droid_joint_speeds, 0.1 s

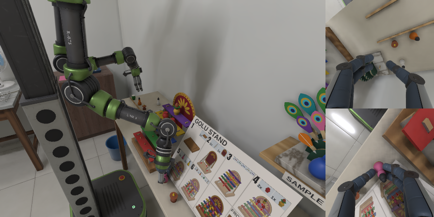R joints 38 -16 89 -31 -79 -75, 249 -395 38, 12 12 -99, 70 69 17, 16, tips 0 -18 145, 12 15 147, -12 16 147. L joints -9 -20 117 -26 -77 -105, 390 188 192, 10 -24 -97, 49 86 -16, 28, tips 0 23 145, 12 -22 147, -12 -22 147. Torso joints 817. Base. Camera 7 -824 666, 41 75 -51, 87 -48 -1

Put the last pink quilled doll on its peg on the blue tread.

[0.00, 0.00, 0.00, 0.00, 0.00, 0.00, 0.95, 0.000, 0.011, 0.000, 0.000, -0.015, 0.000, 0.000, -0.013, 0.000, 0.00, 0.00, 0.00, 0.00, 0.00, 0.00, 0.78, 0.000, 0.000, 0.000, 0.000, 0.000, 0.000, 0.000, 0.000, 0.000, 0.000, 0.000, 0.000, 0.00]
